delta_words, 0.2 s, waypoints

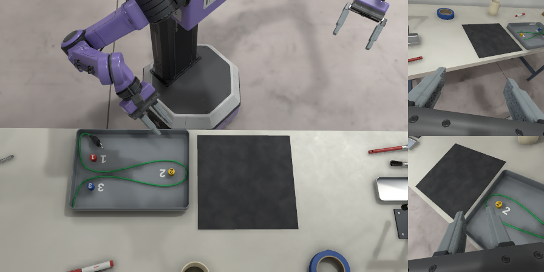R -66 1067 460, 59 68 -44, -68 12 -72, 34. L 491 1015 730, -40 50 -77, -89 -3 45, 94. Camera 1242, 5 93 37, 100 -5 0

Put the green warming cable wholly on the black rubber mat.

R down 30 near 10 tipnear 1 ccw 8 tipleft 5 close 7 L right 0
